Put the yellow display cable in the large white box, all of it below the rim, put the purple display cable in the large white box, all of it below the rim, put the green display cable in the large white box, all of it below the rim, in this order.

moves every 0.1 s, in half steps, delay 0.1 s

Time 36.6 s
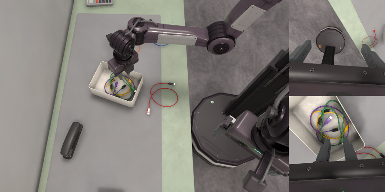C567 R477707359493600499577506563034e564661370 L550626267500600500424500565110e626550266

R481414432496500520540e488490469
R480430428497500518540e482488478
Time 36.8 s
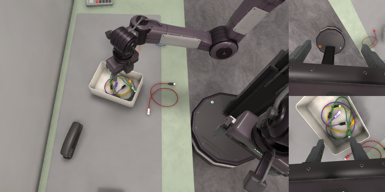C567 R475697352486599498577512563063e565660365 L550626267500600500424500565110e626550266

R482442430499500514540
R486456445499500510500
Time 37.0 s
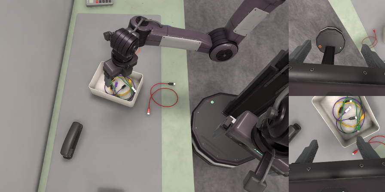C567 R472688342479598497576518563099e563659362 L550626267500600500424500565110e626550266

R493468461500500506500
R498482480498500504500
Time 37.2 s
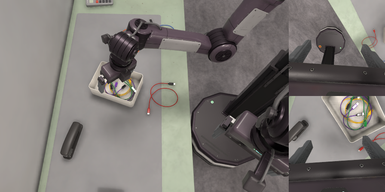C567 R471686338477597497575520563110e562658361 L549626267500600500424500565110e626550266

hold
hold
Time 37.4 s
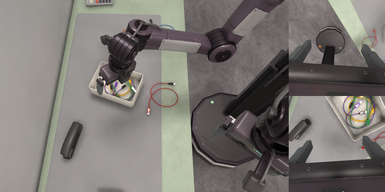C567 R470684337476597496575521563110e562658361 L550626267500600500424500565110e626550266

hold
hold
